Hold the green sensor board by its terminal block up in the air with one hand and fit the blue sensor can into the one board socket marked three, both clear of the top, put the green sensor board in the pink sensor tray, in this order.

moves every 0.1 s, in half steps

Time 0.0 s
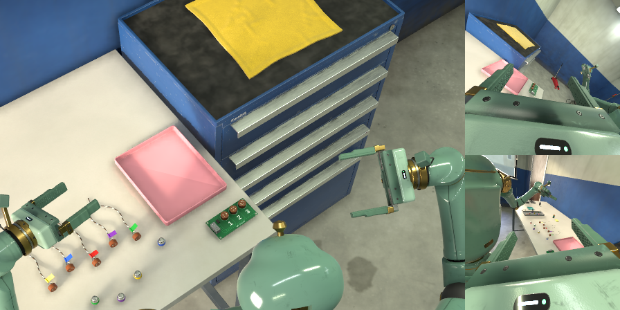C555 R568825456402507481479457588110e634868413 L432828451568506573568457440110e414876363

R500500500500500500495 L500500500500500500492
R498500500 L504504502496498500500
R494500500498500498491 L512510508492496500494
R490500500496500498500 L524520517484492500500
R486502502496500498485 L533530525476488499500
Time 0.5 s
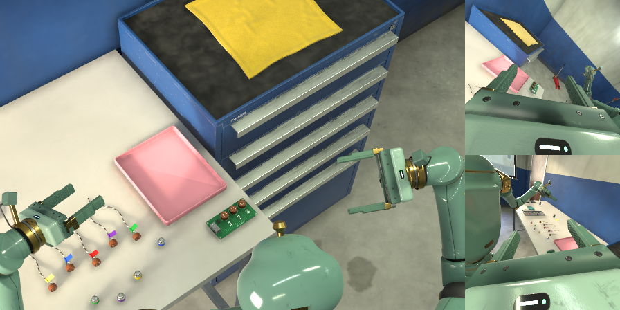C555 R566825456402508480479459589083e633868414 L435832454565513575570452447096e414875362

R482504502494500496500 L541538529472486499500
R478504503494502496494 L545542531468486499487
R474504503492502496500 L547544531466484499500
R468506505490502494500 L551544531466484501500
R464508505490502494500 L553544529466486503500
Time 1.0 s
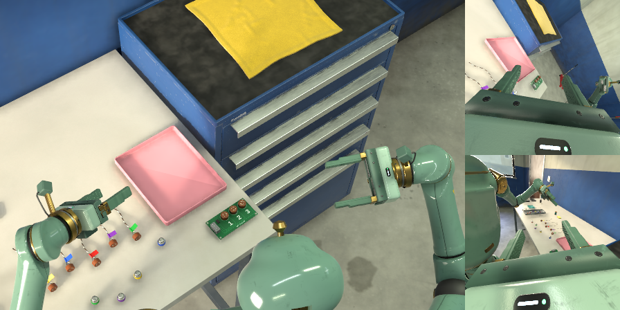C555 R559827458402511481478466591075e631868416 L448843462555535575575440473083e409870364

R462508507488502492500 L553544527464486503486
R460510507488502492500 L555544523464486503500
R460510505488502492500 L557544522466486505500
R460510505488502492500 L555544519466488505500
R462510505488502492500 L554540515466488505500e478428573
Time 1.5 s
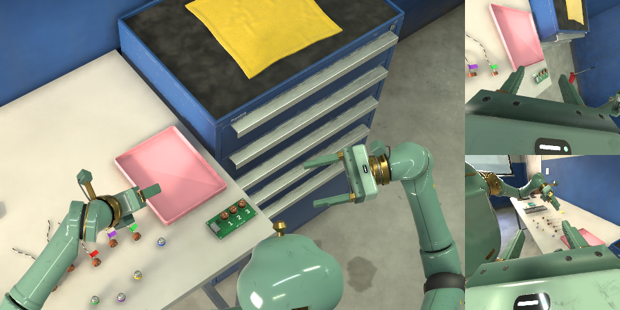C555 R548830459403516481477478595075e626867420 L463855469545560566579438502069e400854377

R462508505490502492500 L550538513468488507490e496454582
R462510505490504492500 L548540511468488509500e520488593
R462510503490504492500 L550540509468488511496
R462510503490502492500 L554538507468488511500
R460512503490502492491e472498513 L556536506468488511500
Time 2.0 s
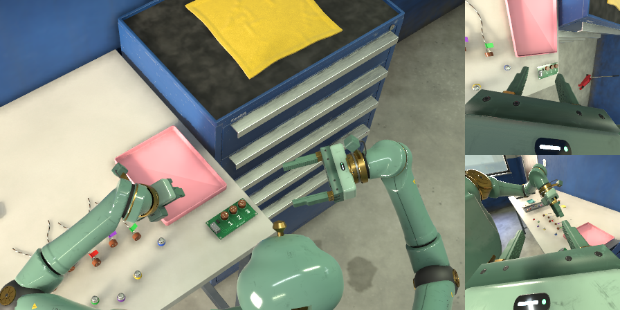C555 R539832460404522481478488597075e620866423 L475865471534579551582449526055e406851401

R460512503490504492500e472500511 L554536503468488513500
R462512501490504490488e476498511 L552536503468488515487
R466510501492502492500 L552534503468488515500e556476582
R470510501494502492492 L550534503468486515500e554462575
R474508501494502494500 L548534503470486517500e556458570
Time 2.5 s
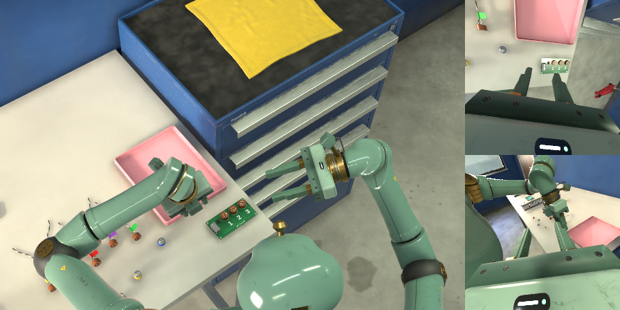C555 R529836461406528481480498598048e614866426 L490876473516596524582474550042e421848423

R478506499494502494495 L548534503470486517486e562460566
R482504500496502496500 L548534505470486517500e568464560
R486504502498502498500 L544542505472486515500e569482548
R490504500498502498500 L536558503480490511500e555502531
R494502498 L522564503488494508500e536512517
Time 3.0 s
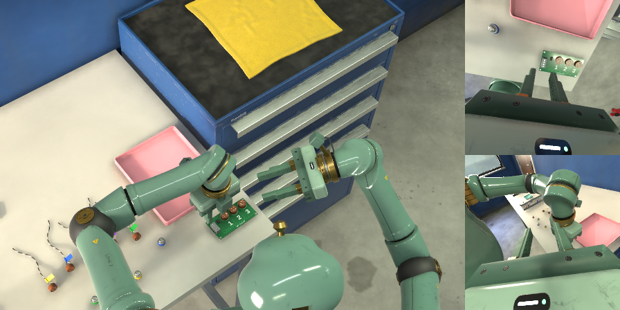C555 R525838462407530481481502598043e611865428 L501889474500600501578499562028e438841437

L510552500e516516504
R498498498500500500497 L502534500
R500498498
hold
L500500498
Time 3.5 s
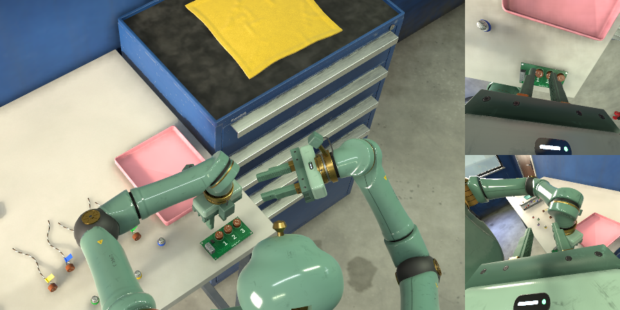C555 R524837462407531481481502598040e611865428 L502895475500600500578500563028e440844438

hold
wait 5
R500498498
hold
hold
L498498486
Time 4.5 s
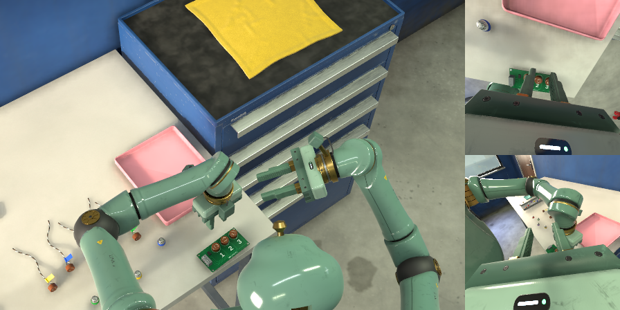C555 R524837461407531481481502598040e611865428 L502895474500600500578500563028e440844438

L495498470500498500500
L489498448
L486498432500496500500
L486498426498496500500
L486500430498496500500
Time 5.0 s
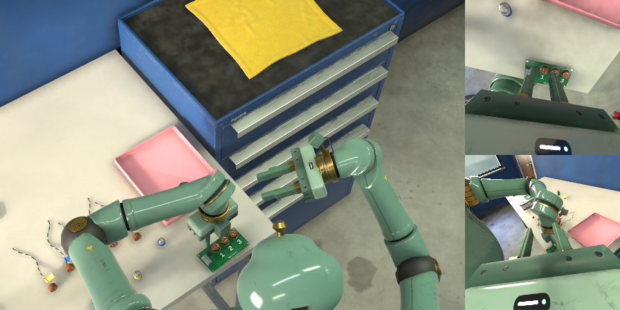C555 R524837461407531481481502598040e611865428 L499895461500600501576500565028e433846434

L489500446
L493498464
L496498482
L498500494
L500500498
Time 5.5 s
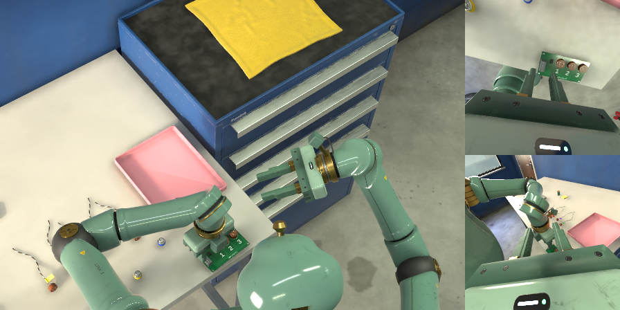C555 R524837461407531481481502598040e611865428 L498895452500600500576500566028e429847431

L500500500500498500500
L500498500
hold
hold
hold
L500514498
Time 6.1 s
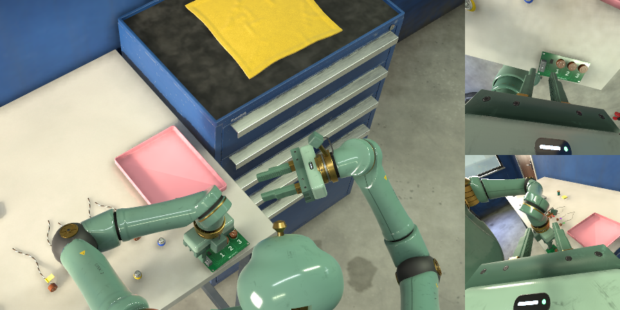C555 R524837461407531481481502598040e611865428 L498895452500600500575500566028e429847431

L500530498498502498500
L500538500
L500538500
L500534498
L500526498
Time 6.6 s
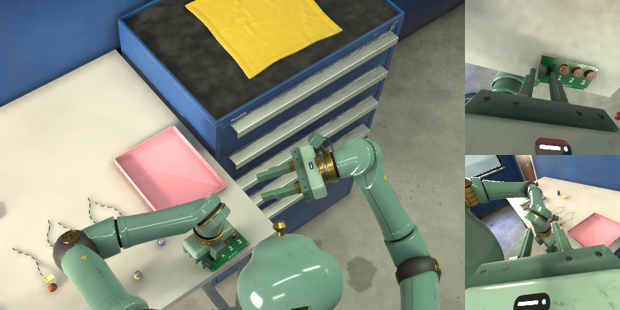C555 R524837462407531481481502598040e611865428 L498904452501600499576500566028e429851429

L500514498
hold
hold
L500500500500500500472
hold
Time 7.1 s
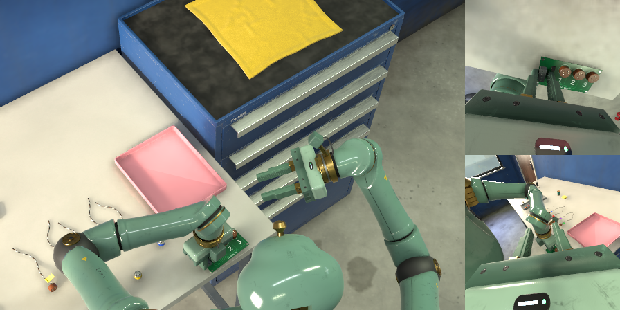C555 R524837461407531481481502598040e611865428 L498906452501600499575500566011e429852428

hold
hold
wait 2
L500484498
L498466500
L492446510500506500500
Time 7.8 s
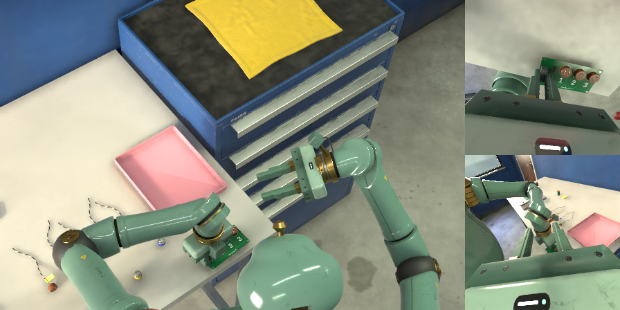C555 R524837462407531481481502598040e611865428 L497903453501600499575500566011e429851429

L485436520500516500500
L475448531500526500500
L467470541500532500500
L461482547500536500500
R498500500 L461484547500536502500
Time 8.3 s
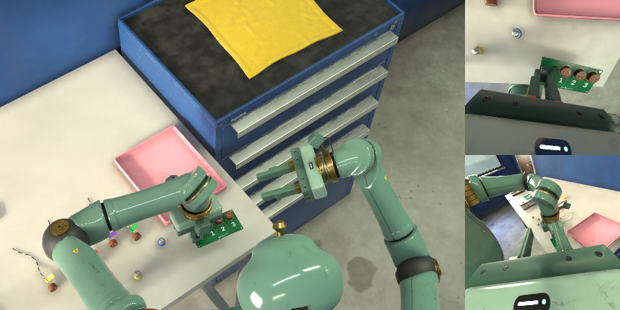C555 R524837462407531481481502598040e611865428 L489891463501600499590500543011e425841430

R490510500500502496500 L463484549502536502500
R478522499500506492500 L463484549502536500500
R460538499500510488500 L463484547502536500500
R446552501500514482500 L461484547502536500500
R436564500501516478500 L461484547500536500500
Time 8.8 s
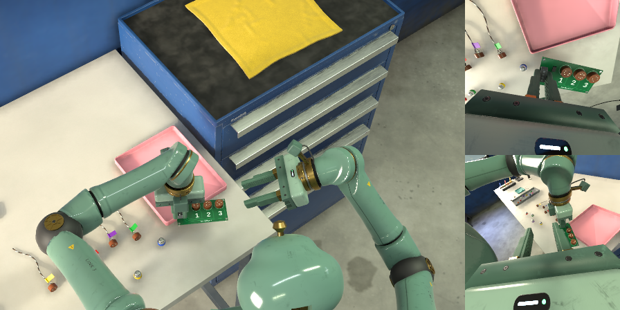C555 R515847462409541489489504599040e608866428 L479888476501600500599500511011e423834430

R432570500501518476500 L463484547500536502500
R430574502501520476500 L463482547502536502500
R430574502501520476500e450506501 L463482547500536500500
R430572502501520476500e444504500 L461484547500536500500
R430572500501520474500e442500502 L461484547502536500500
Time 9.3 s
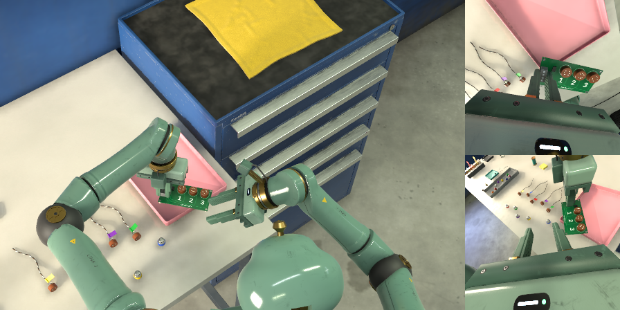C555 R496866462420559503507504600040e596868428 L469884488500600499598500478011e424829431

R430574500501518474500 L463484547502538500500
R430574500501518476500e440488506 L463482547500538502500
R432574502501518478500e448474513 L463484547500536502500
R438574502501518480500e452464515 L463484545502536500500
R450572503502514484500e458468511 L465484543502534500500
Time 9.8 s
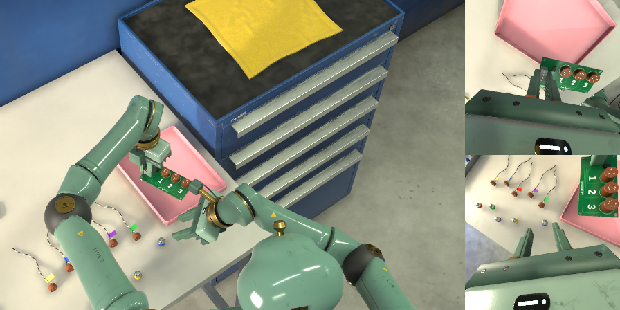C555 R480884463433573513521502598040e581863431 L460880500500600500586500449011e428824435

R460566503502508490500e464478505 L471486537500528500500
R476550503500504496500e476490501 L479490527500520502500
R488532504e488496500 L488492518502514502500
R496514502 L494494508502508500500
hold
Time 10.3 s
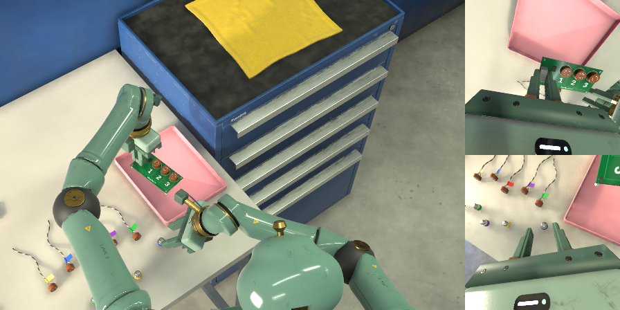C555 R474896464437576516525500597040e576860431 L455878506500600500576500435011e433822437

hold
hold
hold
R500500498
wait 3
R494512502
R486526506
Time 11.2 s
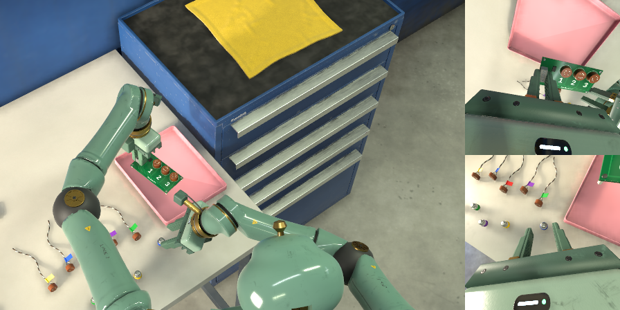C555 R473898464438576516525500597040e575861431 L455878506500600500576500435011e433822437

R480534505e476500493
R478532505500500500493e474494497
R482524506
R486518504 L502498498
R492510502
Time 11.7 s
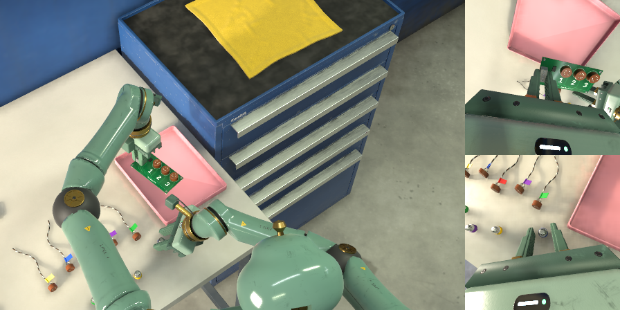C555 R468905466438577516525501597033e569860429 L455878506500600500576500435011e433822437

hold
L500498498
R502500498502500500468
hold
hold
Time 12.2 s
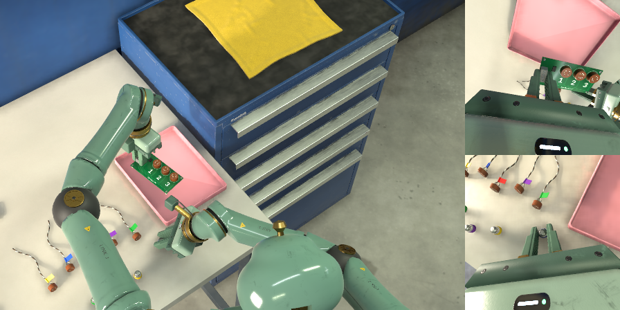C555 R468906466437576516525500597018e569861429 L455878506500600500576500435011e432822437

hold
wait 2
R500480500
R502460502
R508436504
R514416506498498500500
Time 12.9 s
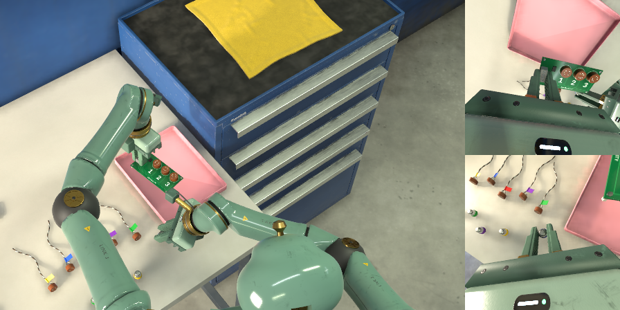C555 R469896466437576516525500597018e570857431 L455878506500600500576500435011e432822437

R528406513498494498500
R543408521500490498500 L502500498
R559416530500488500500 L516500494500506500500
R569424536500488500500 L534498487500512500500
R575430540498486500500 L559498480498518500500
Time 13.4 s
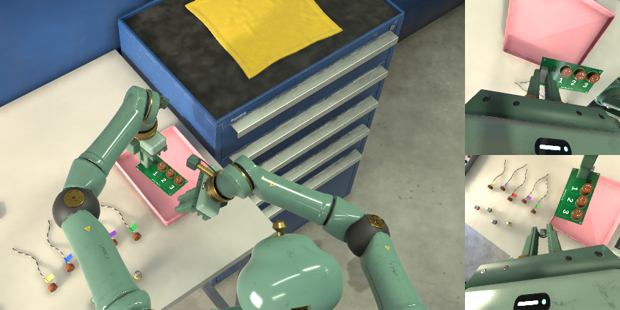C555 R482874474437577511516500599018e581845439 L460878505500600501572500431011e432822437

R573438538498486500500 L577498474498524500500
R565456534500488500500 L585498472500526500500
R553478527500490500500 L581498474500524500500
R532504515 L563498480500520498500
R512520506 L540498485500514498500
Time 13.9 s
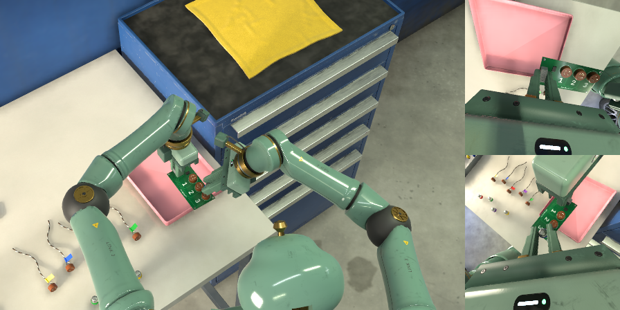C555 R496868481436577505508500600018e591839441 L479878499500600500556500417011e437822439

R500518500 L518498492
hold
L500498498
R500500498
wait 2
R502506498500496500509
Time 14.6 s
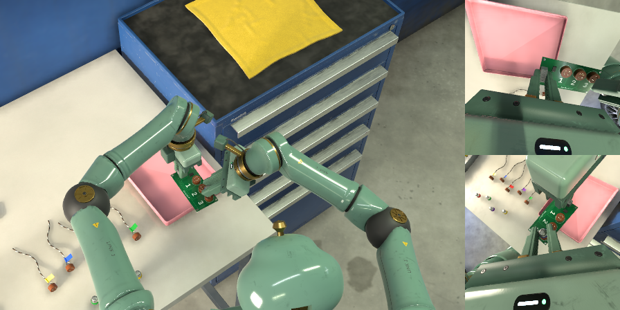C555 R495869481436577505508500600018e591840441 L480878498500600500555500417011e437822440

R504514496500494502500
R502516496498494502500
R502514498
R500510498
R502508498502498502500
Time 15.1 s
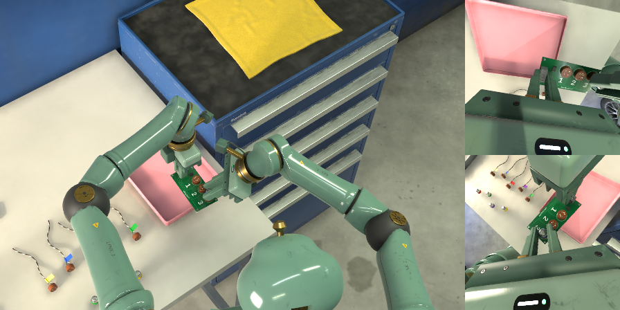C555 R496873480435576502504501600019e591843440 L480878498500600500555500417011e437822440

R502506498502494502500
R500506498502492500500
R500504498502498500500
R500502498500508500500
R500502500500512500500e504514496 L502496498
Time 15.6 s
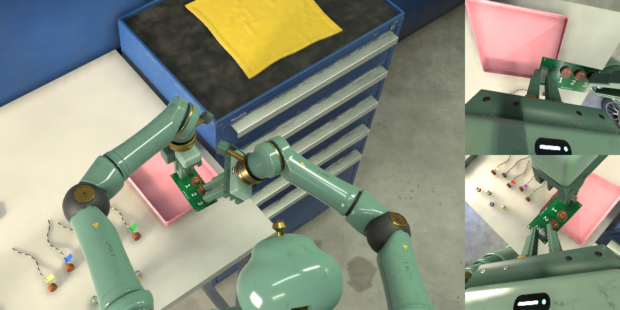C555 R496874480434575502503500600019e592844440 L480878498500600501555501417011e437822440

R500502500500512500500
R500502498500504500500
R500502498500494500500
hold
hold
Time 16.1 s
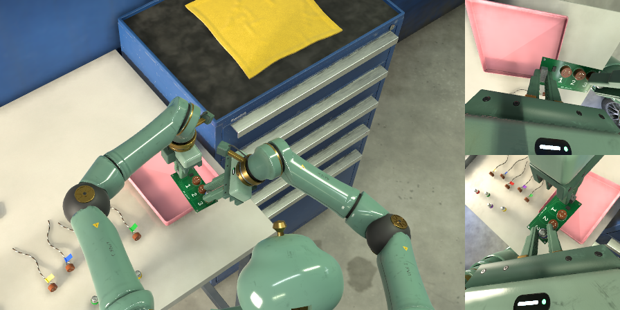C555 R496874480434575503505500600019e592845439 L480878498499600501555501417011e437822440

hold
R500498498
hold
hold
L500498498498500500500
hold
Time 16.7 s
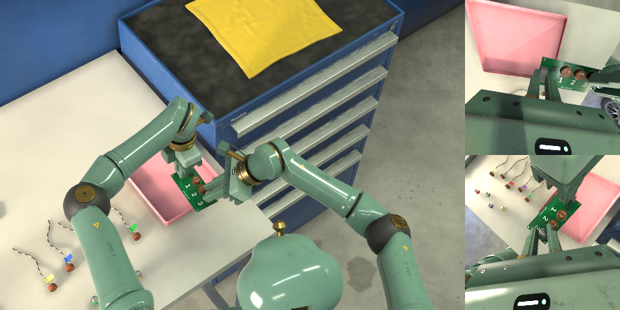C555 R496874480434575503505500600019e592845440 L480878498500600500555500417011e437822440

hold
hold
R500498498
hold
R500498500500498500522
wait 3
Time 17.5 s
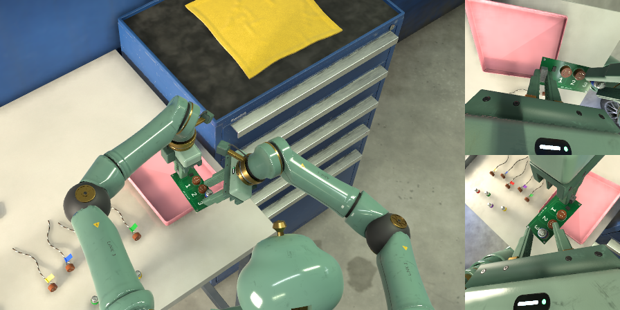C555 R496874480434575503504500600041e592845440 L480878498500600500555500417011e437822440

R502496498500500500506
R512486496
R520474497500502502500
R522474495496510510500
R514480490490516518500
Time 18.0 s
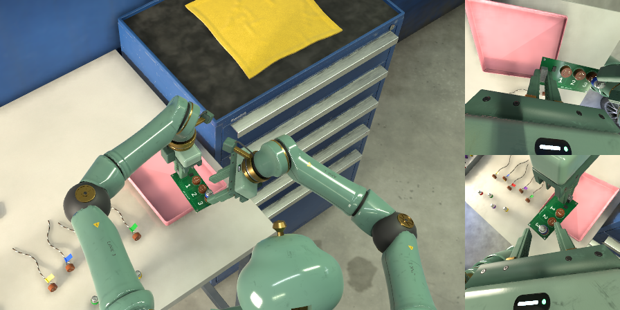C555 R499870480433574504505500600047e596845440 L480878498500600500555500417011e437822440

R506490488485520524500 L500498498500498500500
R500496488483522528504 L498498498500496500500
R498500488483522530500 L496498496500496500500
R498500488483520530506 L496498494500494500500
R498500488481516530500 L496498492500490500500
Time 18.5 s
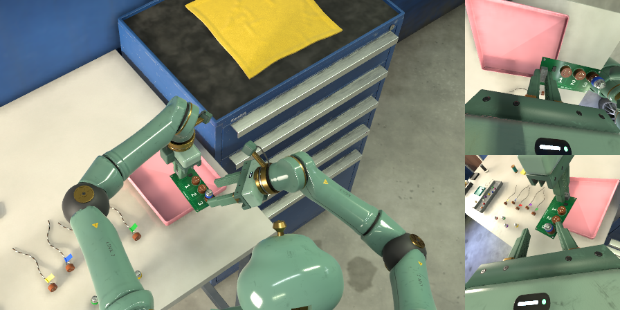C555 R500869477418556509524519595053e603858434 L480878498500600500558500419011e437822439

R498500490481516530500 L494498492500488500500
R500500490479514529500 L490500490500484500500
R502500490477510529504 L488500486500480500500
R504500490477506529500 L486498482500476500500
R506500490475502527500 L487498478500472500500
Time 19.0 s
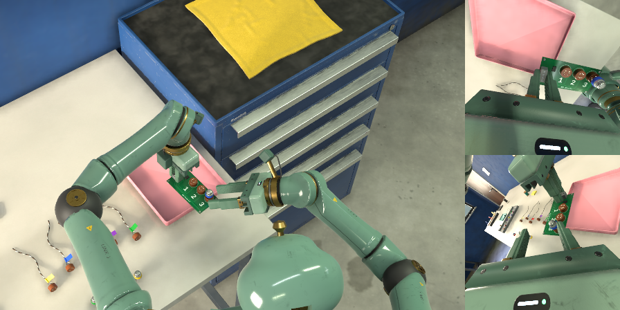C555 R500869475407535510525544586057e604871425 L477878495500600500570500429011e433822438

R508502492473500527500 L487498476500468500500
R508502496473498525500 L487498474500468500500e474514483
R510504498469498523500 L489498472500468498500
R508504500467498523500 L489500472500466498500
R508506502467498521500 L493498472500466500500
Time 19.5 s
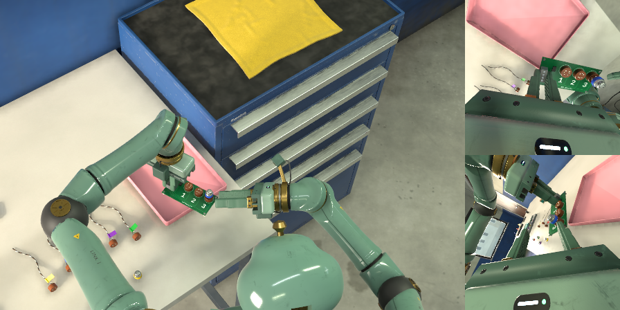C555 R502870474401514502512570571057e602879419 L474878488500600500588500453011e426825433

R506508504468500517500 L495498474500468500500
R506508504466504515500 L497500476500472500500
R504508504466508515500 L497500478498476500500
R504508504466510513500e485522474 L497498480500480500500
R504508504466512511500 L498498484500484500500
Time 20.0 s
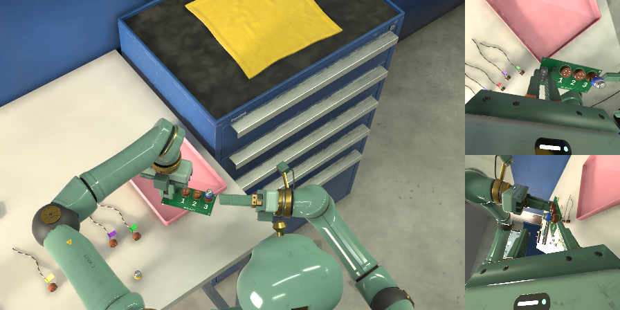C555 R504872475400501504503589545057e599883414 L473878482500600500597500476011e422826430

R502508504468516509500 L500498488500488500500
R502508504468520509500 L502500492500490500500
R504508502470522509500 L502498494500494500500
R502508500470522509500 L500498494500496500500
R500510502472522507500
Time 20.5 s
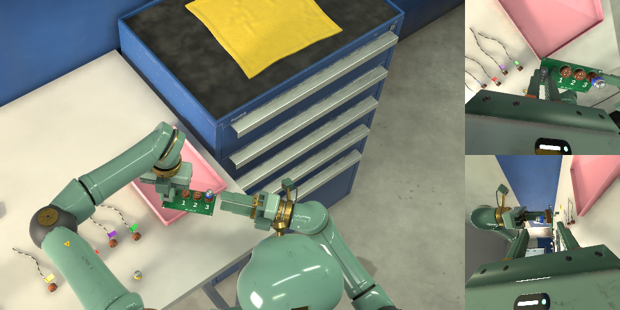C555 R504874476403496522500599517057e598889405 L473878480500600500599500484011e421827429

R494508504474520505500 L500500496500498500500
R478504509482514506500 L500500498
R462500513490508504500
R458500513
R468498511498502500500
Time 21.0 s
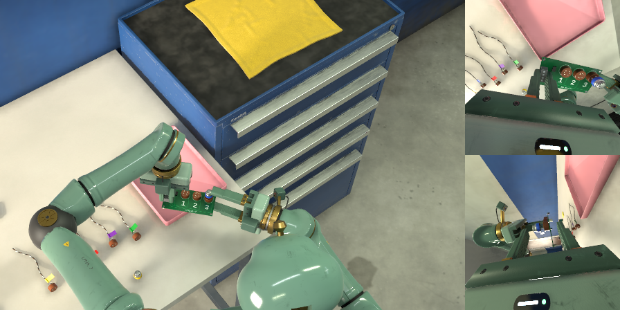C555 R498876479406497533498600502057e591891404 L473878480500600500599500485011e421827429

R482498506
hold
hold
hold
R500500500500500498464
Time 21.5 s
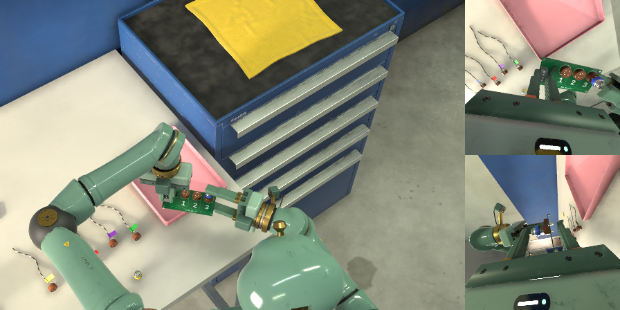C555 R495876480406497534498600501054e589890405 L473878480500600500599500485011e421827429

R500502500
hold
R502504498
hold
R500502498500500500522
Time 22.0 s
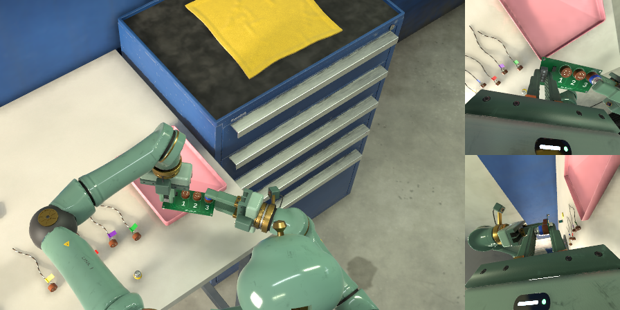C555 R495876480406498534498600502030e590890405 L473878480499600500599501485011e421827429

R500502500
hold
hold
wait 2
R512498494
R524498489 L500500502
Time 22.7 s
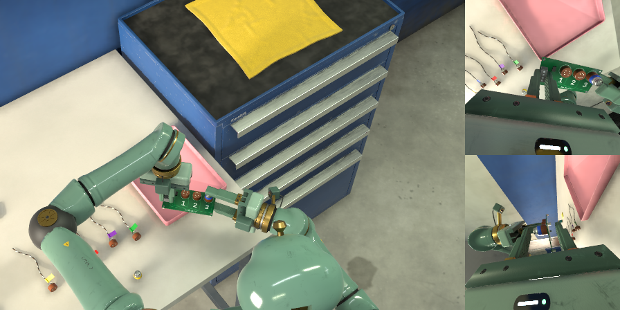C555 R496876480406498534498600502050e590890404 L473878480500600500599500485011e421827429

R542500483 L496504512500496500500
R555500479 L491512528500492500500
R561496480 L483524550500486498500
R555490479 L476534569500480498500
R542488485 L472544581502476500500
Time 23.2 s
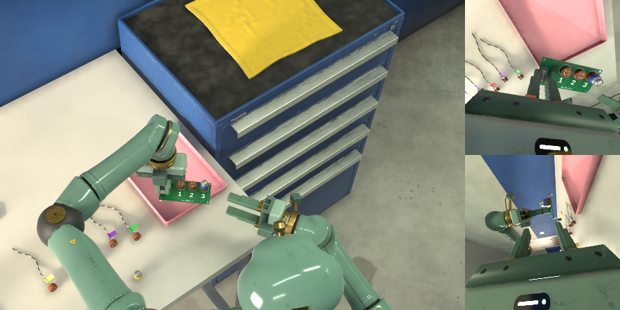C555 R510876475406498534499600502050e602893399 L469883490501600499600499495011e426829432

R526490491 L472550581502478500500
R512494494 L474562571502482500500
L481572553502486500500
L489568532504490500500
L494554516
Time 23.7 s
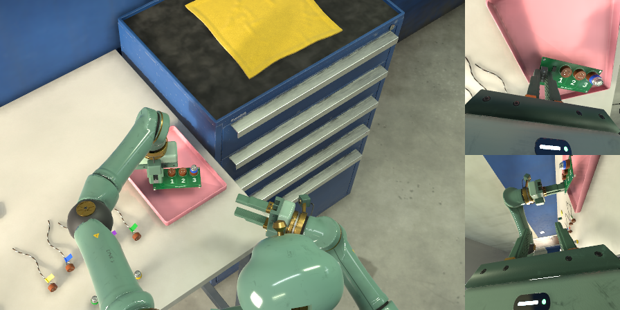C555 R513875474406498534498600501050e605893398 L464900506501600499599499511011e438837439

L498536504
L500522500
L502510500
hold
hold
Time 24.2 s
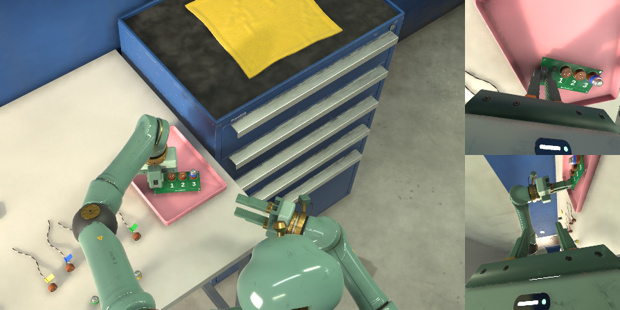C555 R513874474406498534498600502050e605893398 L464905507501600500599499511011e439840439

L500502498500500500516
hold
hold
hold
L500496500
L500484500
